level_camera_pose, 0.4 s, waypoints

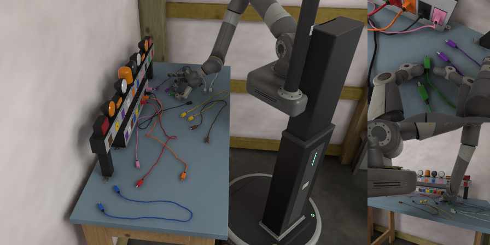R -51 917 1502, -77 63 -5, -18 -15 97, 21, tips 0 -23 158, 30 124 157, 0 21 160, -30 125 157. Base. Camera 1778, 0 60 80, 100 0 0
R487729626423563495482485597021t500500500i500500500m500500500r500500500 B500500500

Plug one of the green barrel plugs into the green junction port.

R487729626423563496482485597014t500506500m500495500
